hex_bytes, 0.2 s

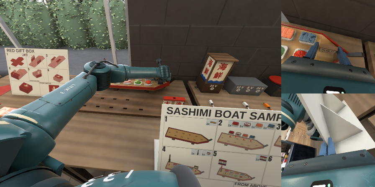R 446 311 81, -88 44 -18, 8 51 86, 3. L 127 378 614, 8 64 77, 100 0 -10, 60. Base. Head 20 40. Camera 1218, 0 64 77, 100 0 0

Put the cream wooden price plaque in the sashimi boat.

800800800800800800FEE8518027AE800800800742800800800800800
